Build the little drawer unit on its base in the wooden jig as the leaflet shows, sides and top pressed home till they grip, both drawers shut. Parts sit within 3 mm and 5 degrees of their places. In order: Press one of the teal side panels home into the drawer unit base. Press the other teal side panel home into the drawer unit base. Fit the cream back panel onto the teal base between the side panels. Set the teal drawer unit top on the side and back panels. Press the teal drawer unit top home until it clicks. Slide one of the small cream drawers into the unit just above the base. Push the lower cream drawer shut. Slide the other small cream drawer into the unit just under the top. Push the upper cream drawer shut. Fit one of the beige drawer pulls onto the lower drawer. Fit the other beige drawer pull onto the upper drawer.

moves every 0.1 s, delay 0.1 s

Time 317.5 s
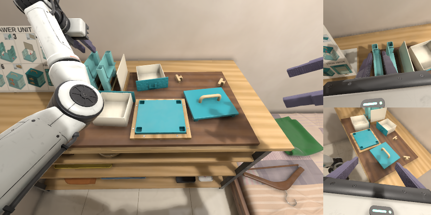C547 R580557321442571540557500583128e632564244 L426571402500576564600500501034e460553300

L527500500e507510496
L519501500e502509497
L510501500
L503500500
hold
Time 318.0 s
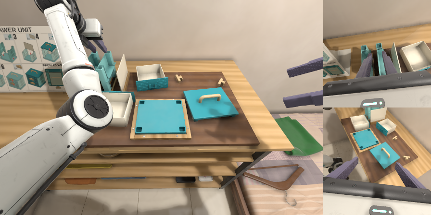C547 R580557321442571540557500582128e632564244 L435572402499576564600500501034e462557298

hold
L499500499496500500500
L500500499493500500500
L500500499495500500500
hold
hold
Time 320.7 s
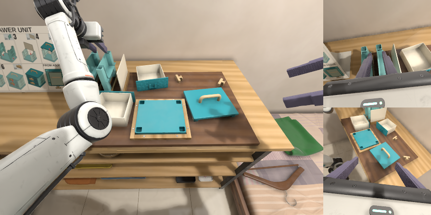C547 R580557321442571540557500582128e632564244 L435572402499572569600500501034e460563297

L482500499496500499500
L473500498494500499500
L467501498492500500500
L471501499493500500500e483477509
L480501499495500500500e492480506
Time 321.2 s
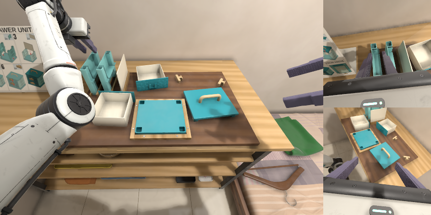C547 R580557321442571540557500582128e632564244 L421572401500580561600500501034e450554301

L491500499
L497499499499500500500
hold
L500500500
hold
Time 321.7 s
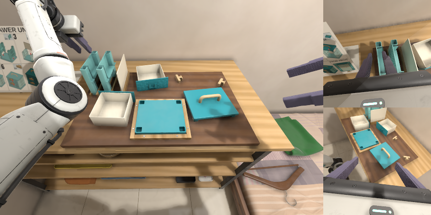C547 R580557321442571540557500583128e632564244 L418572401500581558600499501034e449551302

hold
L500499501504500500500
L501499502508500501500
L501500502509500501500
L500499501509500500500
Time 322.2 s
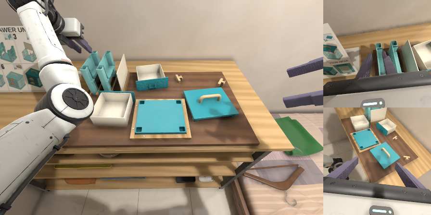C547 R580557321442571540557500583128e632564244 L418572402499575566600500501034e452557300

hold
hold
hold
hold
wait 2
L500501500494500500500
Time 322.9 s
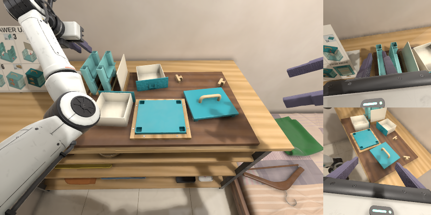C547 R580557321442571540557500582128e632564244 L418571402500572569600500501034e454559299

L500502498488500500500
L500501497487500500500
L500501497488500500500
L499500498492500500500
hold
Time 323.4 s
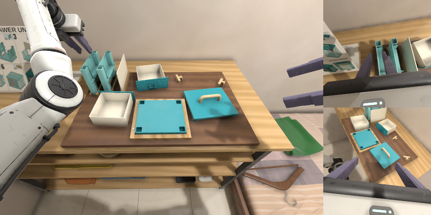C547 R580557321442571540557500582128e632564244 L418572401499585553600500501034e446547303

hold
L501500500
L502500500
L509500500
L517500500
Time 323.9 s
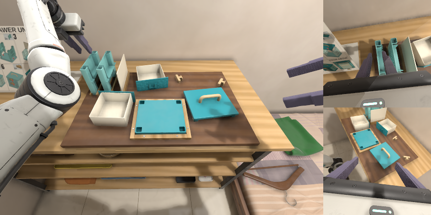C547 R580557321442571540557500583128e632564244 L420572401500585553600500501034e448547303

L527500501
L532500501
L528500500
L519500500
L510500500
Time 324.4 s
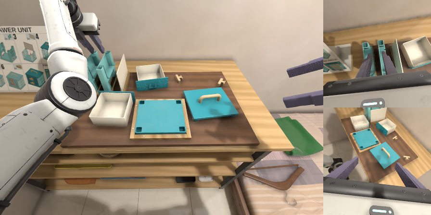C547 R580557321442571540557500583128e632564244 L434572401499585553600500501034e456548302

hold
hold
hold
L496486504506499503500
L491471509513498507500
R500500500 L487457513519497511500
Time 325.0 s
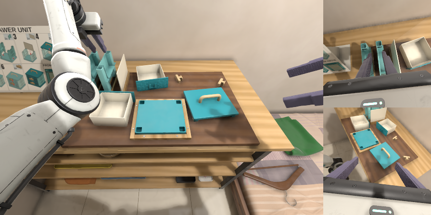C547 R580557321442571540557500582128e632564243 L434568402496581558600503502034e459550301

L483448516523497513500
L480443516526496514500e503518495
L480440516527496515500e495521496
L481442516528496516500
L481444516529497516500
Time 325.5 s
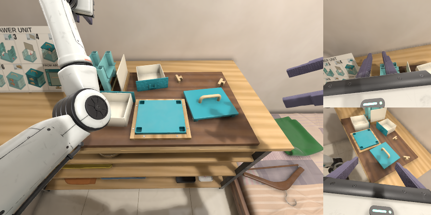C547 R580557321442571540556500583128e632564244 L424537411475543587596525515034e460559298

L481446515528497515500
L482449513528496515500
L483456512528496515500
L485463510526497514500
L487474507521497512500
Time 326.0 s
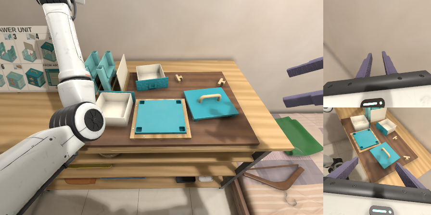C547 R580557321442571540557500582128e632563244 L414510418464485592584537539034e454565298

L491484505516498509500
L497492503509500505500
hold
hold
hold
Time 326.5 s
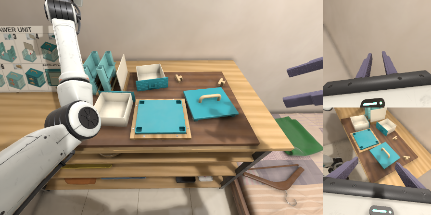C547 R580557321442571540557500583128e632564244 L411503420465464586579538548034e453564298

hold
hold
L499499500500499501500
L499498500499498503500
L499498499498497504500
L498497498498496506500
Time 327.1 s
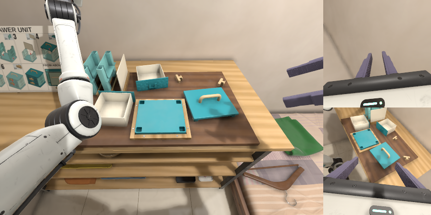C547 R580557321442571540557500583128e632564244 L411503420464464586577541549034e454563298

L497496498499496508500
L497495497498495509500e495502500
L497494497497494510500e494502500
L497493496497493512500e496501500
L497492496497492514500e497500500
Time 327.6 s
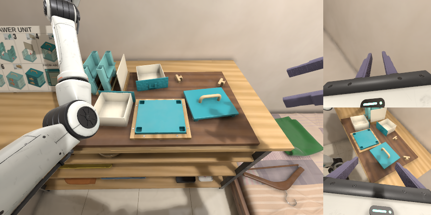C547 R580557321442571540557500582128e632564244 L409499418462460583559559555034e452563298

L497490495497492515500e497500500
L498489494497491516500e497501500
L498488494497490517500e496500501
L498488494496489518500
L499486493496488520500
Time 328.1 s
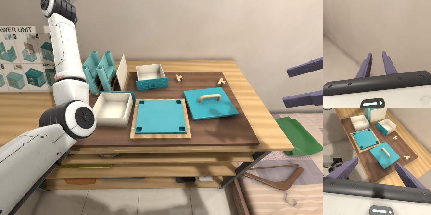C547 R580557321442571540556500583128e632564244 L408494415461453579529575559034e450563299

L501485492496487521500e495501500
L502484492496487521500e497500500
L505483492497487522500e495500500
L506483491497486524500e493501500
L507483491496485525500e493501501
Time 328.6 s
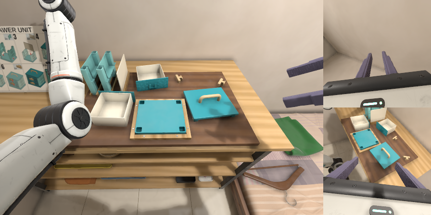C547 R580557321442571540557500582128e632564244 L410485410463442573479581554034e447564299

L510483492496484526500e493501500
L513483492497484526500e493501500
L515484492497484527500e492501501
L516485493497483527500e492501500
L519486494498483528500e492500500
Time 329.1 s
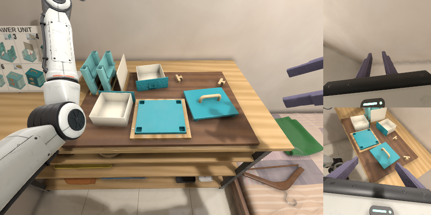C547 R580557321442571540556500583128e632564244 L417476406474431567427560534034e443564299

L521488495498483528500e492500500
L523491497498483528500e491501499
L525493498498482529500e491501499
L525495499498482529500e492501499
L525498500498483529500e492501500
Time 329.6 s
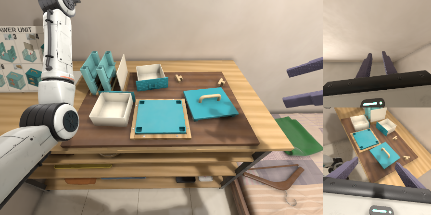C547 R580557321442571540557500583128e632564244 L430471404492424564401511502034e439564299

L526501502498483529500e492501499
L525504503499483529500e491500499
L525506504499483529500e491500499
L524509506499483529500e492500499
L522511506500483528500e492500500
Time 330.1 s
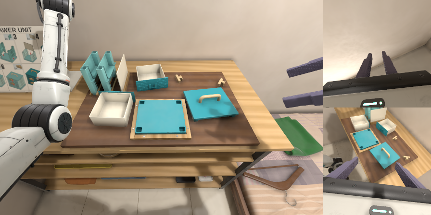C547 R580557321442571540557500582128e632564244 L444473406513427567415457470034e435565299

L520513507500484527500e492500499
L518515508499484527500e493500500
L515516508500485526500e493500500
L514517509500486525500e492500499
L511517509500486525500e492499499
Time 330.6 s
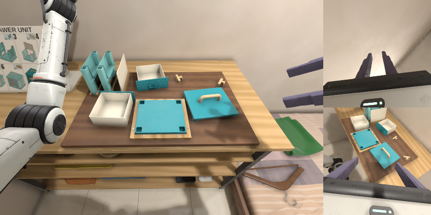C547 R580557321442571540556500583128e632563244 L453482411527437573459424450034e432565298

L509517509500486524500e493499499
L507517509500487523500e494500499
L505517509501488522500e494500499
L503516508501488520500e494500499
L501515508501489519500e495500498
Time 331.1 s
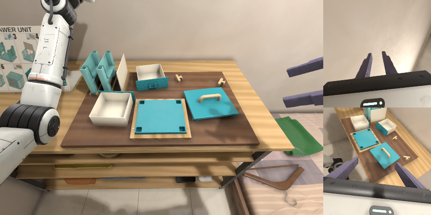C547 R580557321442571540557500582128e632563244 L457491415532449580508417444034e428565298

L500514507501490518500e495500499
L500514507500490517500e495500499
L499512506500491515500e496500499
L498511505501492514500
L498510505501493512500
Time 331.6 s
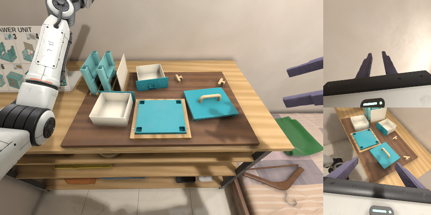C547 R580557321442571540557500582128e632563244 L457498419532458585543427448034e426565297

L498508504501494511500
L498507503501495510500
L497506503500496508500
L498505502500497506500
L499503501500497504500
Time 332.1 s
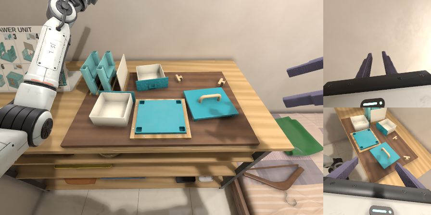C547 R580557321442571540557500582128e632563244 L455502420531462587560436451034e425565297

L499502501500498503500
L500501501
hold
hold
L497507496495499505500
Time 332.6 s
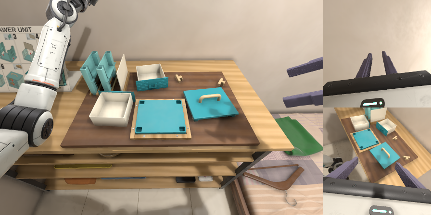C547 R580557321442571540557500583128e632563244 L455503421530463588562438452034e425565297

L493516492488499511500
L488529489482499515500
L484539487479498519500
L483547486477498521500
L483553485475498521500
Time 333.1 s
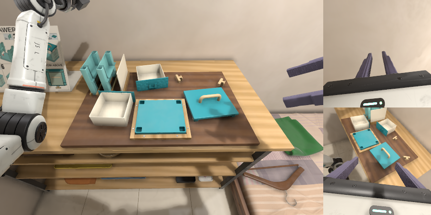C547 R580557321442571540556500583128e632564244 L448520415532504595582448474034e418566294

L483556484475498521500
L484558484475498521500
L484561484475498521500
L484561484475498521500
L485558486477499519500
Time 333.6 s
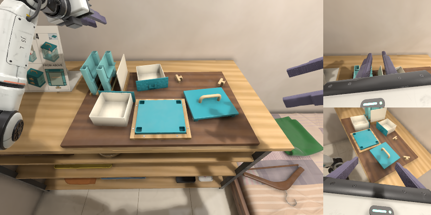C547 R580557321442571540557500583128e632564244 L439553406515557581598479497034e411560294

L488551488480499517500
L492539492485499513500
L496525495490499509500e502489504
L498513497494499504500e499491502
hold
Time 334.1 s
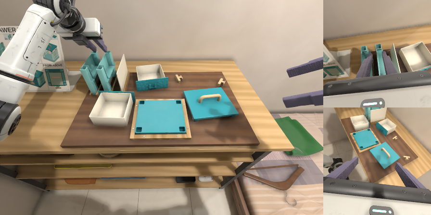C547 R580557321442571540557500582128e632564244 L435572402499576564600500501034e412556296

hold
hold
hold
hold
L500509500
L500518500500500500497
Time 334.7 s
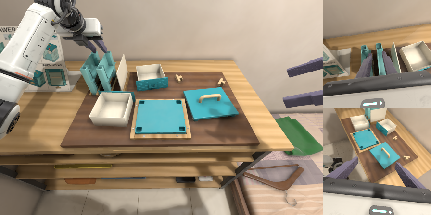C547 R580557321442571540557500582128e632564244 L435573402500577564600500501034e412556296

L500524500
L500527500
L500529500
L500529500
L500524500500501501491
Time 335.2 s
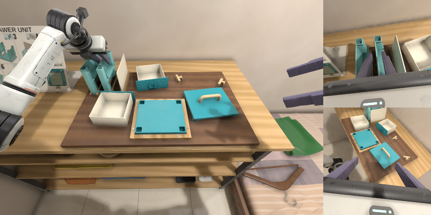C547 R580557321442571540557500583128e632563244 L435588402499577564600500501031e411564293

L500518500
L500510500500500500500
hold
hold
L500499500500500500478
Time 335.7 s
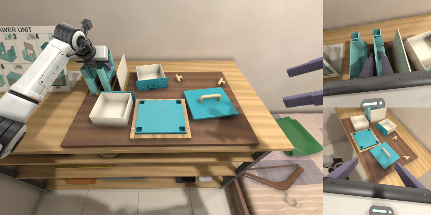C547 R580557321442571540557500583128e632564244 L435593402499577564600500501022e411566292

hold
hold
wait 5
L500499499
hold
hold
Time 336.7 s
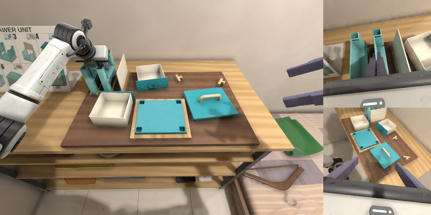C547 R580557321442571540557500583128e632563244 L435593401499577564600500501002e411566292

hold
L500489500
L501477498501500500500
L503468494503500500500
L506464490504500500500
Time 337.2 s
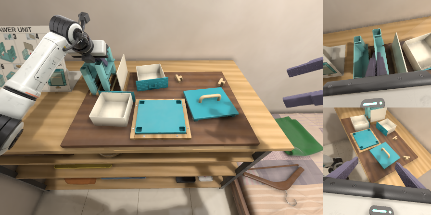C547 R580557321442571540557500583128e632563244 L435584400499575566600500501002e410564292

L508455486505500500500
L510449482506500500500e495493500
L512448480507500500500
L515449478506500500500
L524458473501500500500e499476507
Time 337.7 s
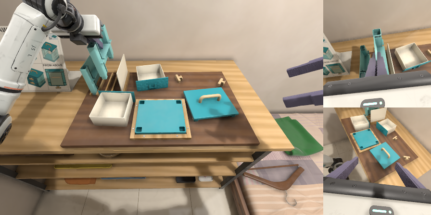C547 R580557321442571540556500583128e632563244 L442557390499567574600500501002e407559293

L532471468496500499500e498467508
L536491463494500500500e497472505
L536509460494500500500e495481501
L533522460495500499500e493489498
L531530460496500499500e496498498
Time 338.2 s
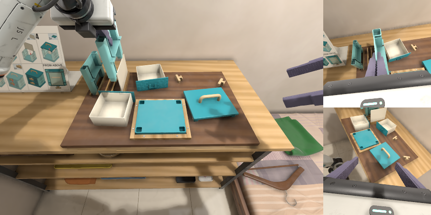C547 R580557321442571540556500583128e632564244 L460554370499572569600500501002e404547294

L530534460496500500500e497498499
L530534461496501500500e500493501
L528531463496501500500e504491503
L525528466496500499500e506495504
L518525477e507503503
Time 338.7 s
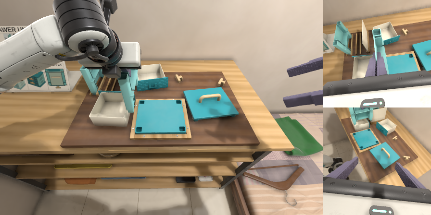C547 R580557321442571540557500583128e632563244 L475571349499576565600500501002e405544295

L510520488
L503511495
L501504498
hold
hold
L500508501
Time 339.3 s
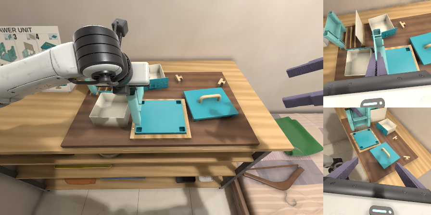C547 R580557321442571540557500583128e632564244 L478577345500577564600500501002e406547295

L500517501
L499519501499500501500
L499517500
L500515500500501500500
L500513500
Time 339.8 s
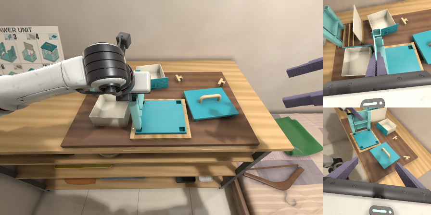C547 R580557321442571540557500583128e632564244 L478586346499577564600501501002e405551294

L500512500
L500513500
L500513500
L500514500
L500519499
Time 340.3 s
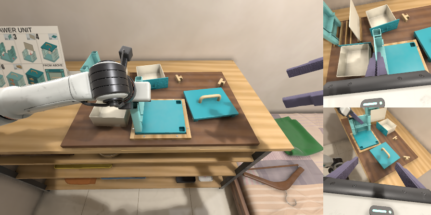C547 R580557321442571540557500582128e632564244 L478591346500577564600500500002e405554293

L500524499
hold
L500525499
hold
hold
hold
L500526500
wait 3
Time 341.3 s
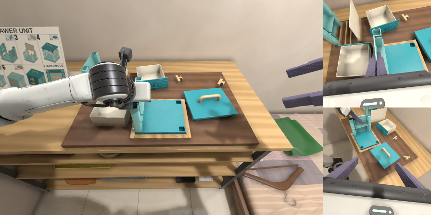C547 R580557321442571540557500583128e632564245 L478591347500576565600500500002e405555294

L500519499
L500511499
L500503499
L500496499
L500495499
hold
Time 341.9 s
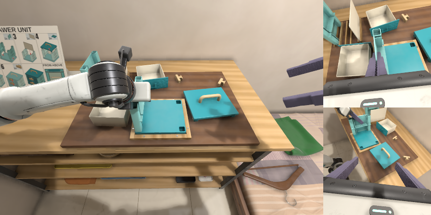C547 R580557321442571540556500583128e632563244 L478590346499577564600500500002e405553293

hold
hold
L500502500
L500505500500500499518
L500504500
